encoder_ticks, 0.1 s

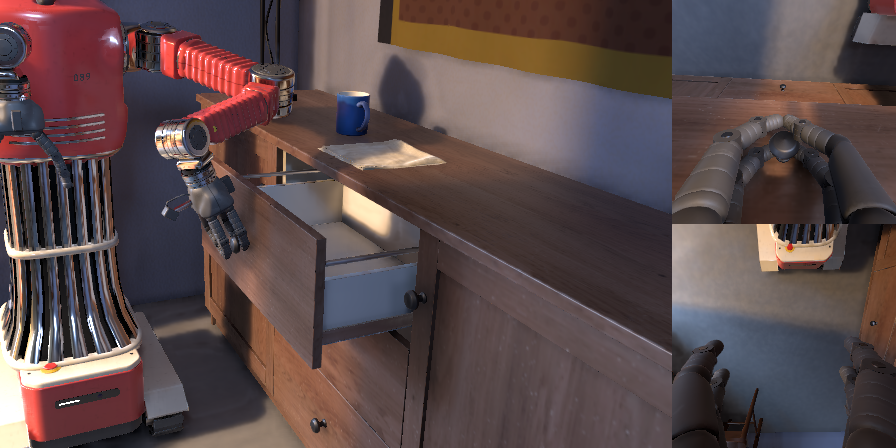R joints 104 34 -81 112 92 -98 -12, 496 -105 787, 0 0 -100, 0 100 0, 126, tips 18 -74 147, 18 74 147, -18 74 147, -18 -74 147. L joints 94 32 -91 88 69 -102 57, 601 248 653, -1 39 -92, -100 -3 0, 0, tips 18 5 146, 18 -8 146, -18 -12 147, -18 13 147. Torso joints 210. Camera 1816 -175 1154, -83 44 -33, 46 89 4
3230,2434,1128,3318,3098,929,1909,126,18,-74,147,18,74,147,-18,74,147,-18,-74,147,3120,2417,1013,3046,2831,885,2695,0,18,5,146,18,-8,146,-18,-12,147,-18,13,147,210

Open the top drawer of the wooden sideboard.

3229,2437,1129,3319,3098,930,1907,126,18,-74,147,18,74,147,-18,74,147,-18,-74,147,3114,2331,1025,3009,2838,866,2738,0,18,3,144,18,-3,144,-18,-7,144,-18,5,144,209
